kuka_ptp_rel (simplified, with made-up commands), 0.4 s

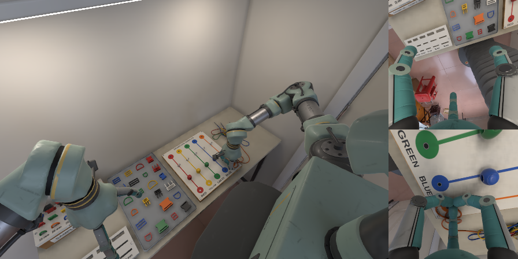R joints 70 69 -104 126 -140 82 -86, 326 -334 777, -1 0 -100, 58 -81 0, 3, tips 0 -8 133, 7 4 133, -11 6 132. L joints 111 42 -93 120 -108 112 -49, 404 170 1071, 0 0 -100, 0 -100 0, 142, tips 0 82 147, 71 -41 147, -71 -41 147. Torso joints 365. Base. Camera 159 149 1537, 43 -54 -73, -78 -62 -1

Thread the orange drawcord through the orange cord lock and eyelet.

R: PTP_REL {A1 -0.08, A2 -0.13, A3 0.07, A4 -0.83, A5 0.42, A6 -0.40, A7 -0.54}
R: GRIP(0.0)
L: PTP_REL {A1 -0.01, A2 -0.07, A3 -0.02, A4 -0.09, A5 -0.01, A6 0.01, A7 -0.02}
